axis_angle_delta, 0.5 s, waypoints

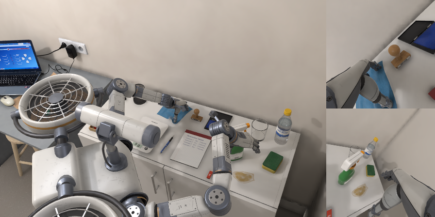R 531 8 232, 0 0 -100, 100 0 0, 96, tips 15 -12 123, 21 106 124, 4 106 125, -13 107 122, -28 104 102. L 426 501 14, 0 2 -100, -80 -60 -1, 95, tips 15 9 124, 24 -101 125, 6 -101 125, -10 -40 66, -21 -39 60. Camera 95 -703 1303, 14 70 -70, 95 -29 -10

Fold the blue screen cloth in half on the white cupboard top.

right position: 0.0 0.0 0.0
left position: 0.7 0.0 -0.1; rotation: -0.02 0.07 1.00 1.3; gripper: 9.6; thumb: 0.0 0.5 -0.1; index: 0.0 -0.5 -0.1; middle: 0.0 -1.0 0.0; ring: 0.0 0.0 -0.1; little: 0.0 0.0 0.0
